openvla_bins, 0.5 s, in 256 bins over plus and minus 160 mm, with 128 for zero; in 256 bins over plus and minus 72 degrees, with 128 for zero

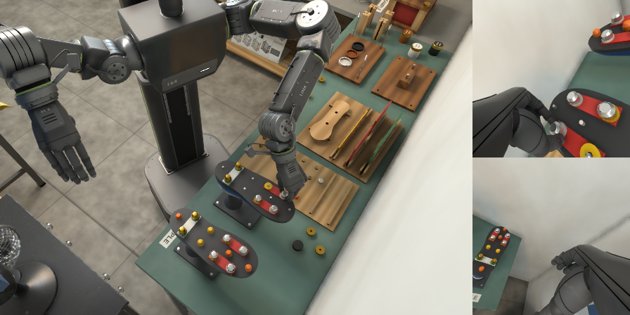R -293 -5 645, -1 55 83, 52 71 -46, 81, tips 13 -10 103, 18 89 104, 3 90 105, -11 90 102, -24 88 86. L 131 97 921, -2 54 84, -49 -74 46, 5, tips 13 -27 104, 13 -53 104, 5 -37 56, -8 -34 50, -18 -34 46. Base. Camera 1015, 2 -55 -83

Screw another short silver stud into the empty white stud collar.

128 128 128 128 128 128 255 128 128 128 128 128 128 128 128 128 128 128 128 128 128 128 128 128 127 127 182 209 0 127 128 129 128 129 128 128 127 126 127 127 127 128 127 127 128 128 128
